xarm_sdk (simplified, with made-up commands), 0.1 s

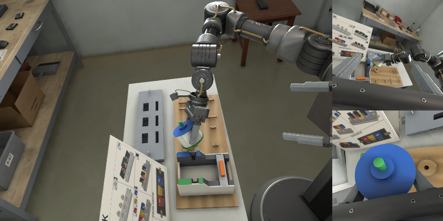R 499 -327 1001, 50 38 -78, -17 -84 -52, 81. L 349 -91 1288, 59 -75 -29, -68 -66 31, 110. Camera 704 133 1738, -19 -63 -75, -90 42 -13
right.set_servo_cartesian([499.4, -327.1, 1001.1, -146.4, -20.6, -24.8])
right.set_gripper_position(627)
left.set_servo_cartesian([348.5, -90.7, 1288.2, 133.2, -64.8, -2.0])
left.set_gripper_position(850)

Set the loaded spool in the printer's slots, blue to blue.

right.set_servo_cartesian([502.9, -317.1, 1008.9, -143.9, -13.9, -31.8])
right.set_gripper_position(606)
left.set_servo_cartesian([348.2, -90.4, 1288.3, 133.2, -64.8, -1.9])
